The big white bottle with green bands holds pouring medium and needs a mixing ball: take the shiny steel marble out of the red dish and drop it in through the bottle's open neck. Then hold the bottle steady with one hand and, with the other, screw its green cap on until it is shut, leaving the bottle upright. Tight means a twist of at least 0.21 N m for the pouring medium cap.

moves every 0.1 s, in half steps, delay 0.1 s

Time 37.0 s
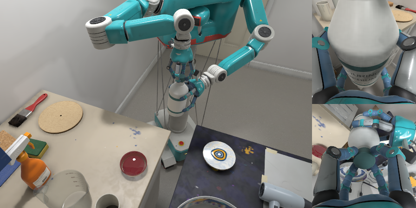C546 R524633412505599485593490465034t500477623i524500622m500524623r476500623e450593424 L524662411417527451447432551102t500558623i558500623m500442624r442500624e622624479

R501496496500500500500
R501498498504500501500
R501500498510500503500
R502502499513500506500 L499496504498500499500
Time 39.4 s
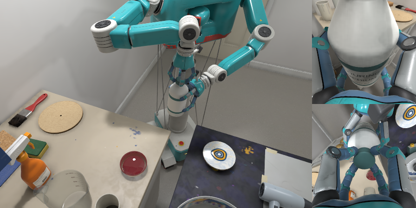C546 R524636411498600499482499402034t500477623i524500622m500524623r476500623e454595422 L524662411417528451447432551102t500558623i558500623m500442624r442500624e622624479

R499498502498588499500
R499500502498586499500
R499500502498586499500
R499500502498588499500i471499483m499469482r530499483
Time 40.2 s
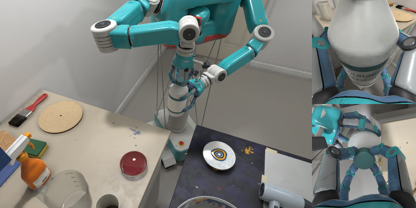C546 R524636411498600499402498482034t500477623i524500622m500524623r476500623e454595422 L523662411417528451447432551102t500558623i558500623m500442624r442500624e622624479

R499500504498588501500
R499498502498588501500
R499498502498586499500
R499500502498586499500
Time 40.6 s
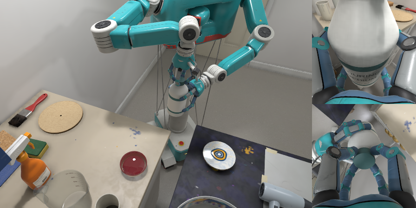C546 R524637411498600499415498552034t500477623i524500622m500524623r476500623e454595422 L523662411417528451447432551102t500558623i558500623m500442624r442500624e622624479

R499500504498588499500
R499500504498588499500
R499500504498580499500
R499498502498568501500
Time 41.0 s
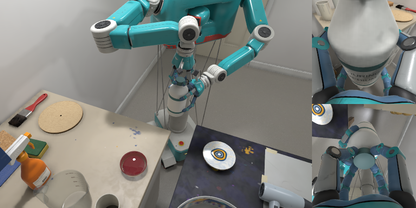C546 R524637411498600499456500590034t500477623i524500622m500524623r476500623e454595422 L523662411417528451447432551102t500558623i558500623m500442624r442500624e622624479

R499500502498554501500
R501500502500542500500
R499500504500534500500
R499498504500532500500
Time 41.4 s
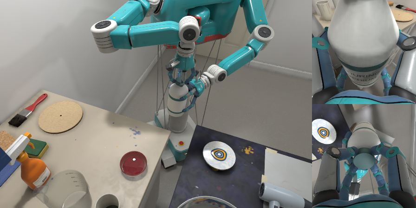C546 R524637411498600499497501600034t500477623i524500622m500524623r476500623e454595422 L523662411417528451447432551102t500558623i558500623m500442624r442500624e622624479

R499500504500532500500
R499500504500532500500
R499500502498532499500
R499498502498532499500t500521489i471499483m499469482r530499483
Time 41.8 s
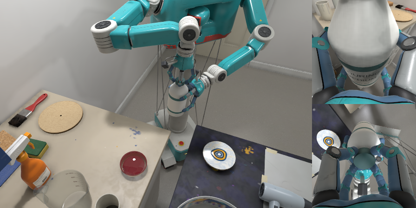C546 R524637411498600499521501598034t500477622i524500622m500524623r476500623e454596422 L523662412417528451447432551102t500558623i558500623m500442624r442500624e622624479

R499500502500528500500i471499483m499469482r530499483
R499500502500520500500i471499483m499469482r530499483
R499500502500514500500i471499483m499469482r530499483
R499498504500512500500i471499483m499469482r530499483
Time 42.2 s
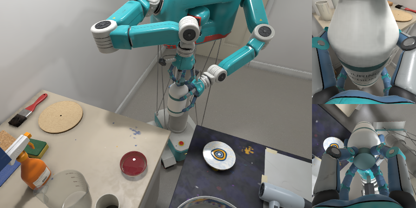C546 R524637411498600499539502592034t500477622i524500622m500524623r476500623e454596422 L523662412417528452447432551102t500558623i558500623m500442624r442500623e622623478

R499498504500514500500i471499483m499469482r530499483
R499500502500514500500i471499483m499469482r530499483
R499500502500512500500i471499483m499469482r530499483
R499500502500512500500i471499483m499469482r530499483
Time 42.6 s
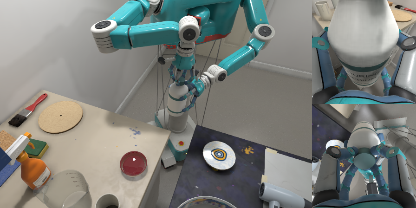C546 R524637411498600499547502588034t500477622i524500622m500524623r476500623e454596422 L523662412417528452448432551102t500558623i558500623m500442624r442500623e622623478

R499500502498512499500i471499483m499469482r530499483
R499496502500498500500i471499483m499469482r530499483 L499496502500500500500
Ri470499483m499469482r530499483
Ri471499483m499469482r530499483
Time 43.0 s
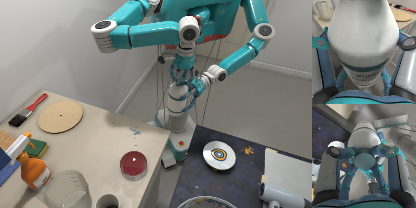C546 R524637412498600499549502587034t500477622i524500622m500524623r476500623e454596422 L523662412416528453448432552102t500558623i558500623m500442624r442500623e622621477

Ri471499483m499469482r530499483
Ri471499483m499469482r530499483
Ri471499483m499469482r530499483 Lt500477500i466500497m500535496r535500496
R499498502i471499483m499469482r530499483 Lt500491501i485500501m500515501r515500501
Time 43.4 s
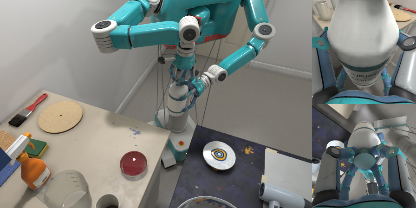C546 R524637411498600500548501588034t500477622i524500622m500524623r476500623e454596422 L523662412416528453448432552102t500558623i558500623m500442624r442500623e622621477

Ri471499483m499469482r530499483 Lt500501500i500500501m500499500r499500500
Ri471499483m499469482r530499483 Lt500502500i501500500m500498500r498500500
Ri471499483m498469482r530499483 Lt500502500i502500500m500497500r498500500
Ri471499483m498469482r530499483 Lt500503500i502500500m500497500r497500500
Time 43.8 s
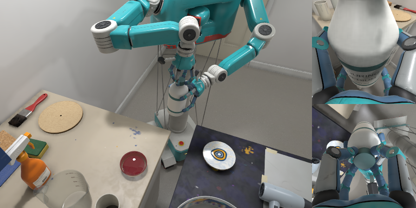C546 R524637411498600500548501588034t500477622i524500622m500524623r476500623e454596422 L523662412417528452448432552108t500561622i561500623m500440624r439500623e622621478

Ri471499483m498469482r530499483 Lt500510501i510500500m500489500r490500500
Ri471499483m498469482r530499483 L499498502t500511501i514500500m500489500r487500500
Ri471499483m498469482r530499483 Lt500509500i513500499r491500500
Ri471499483m498469482r530499483 Li504500500r498500500
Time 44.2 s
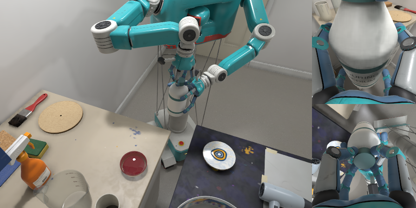C546 R524637411498600500549501587034t500477622i524500622m500524623r476500623e454596422 L523662412417527452448432551126t500570623i570500623m500430624r430500623e622622478

Ri471499483m498469482r530499483 Lt500501500i498500501
Ri471499483m498469482r530499483 Lt500499500i496500501
Ri471499483m498469482r530499483
Ri471499483m498469482r530499483
